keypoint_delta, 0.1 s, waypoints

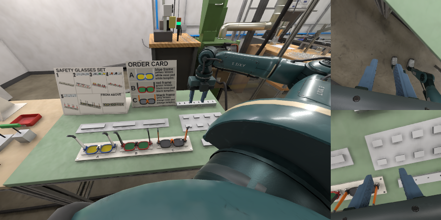R 160 339 452, -2 100 0, 100 2 10, 50. L -525 393 43, 0 100 1, 82 0 57, 32. Base. Head -40 42. Camera 525, 0 67 74, 100 0 0

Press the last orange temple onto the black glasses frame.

done
